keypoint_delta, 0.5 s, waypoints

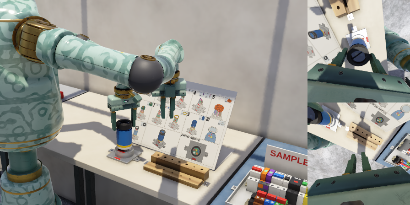R 54 512 1185, -1 100 0, 99 1 12, 17. L -102 618 1320, 0 100 0, -90 0 -44, 67. Base. Camera 748, 1 37 93, 100 -2 0

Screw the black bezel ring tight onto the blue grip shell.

R500500500 L500492500526499474475499524 B500500500
